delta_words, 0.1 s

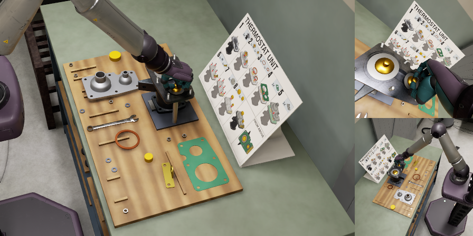R 55 1130 1114, 0 100 0, 94 0 35, 3, tips 18 33 106, 18 58 108, 6 45 63, -10 42 56, -22 42 51. Base. Camera 2104, 4 75 66, 100 -5 0

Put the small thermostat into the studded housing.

R down 7 tipaway 0 close 3t500502499i500497499m500500500r500500500l501500500 B500500500
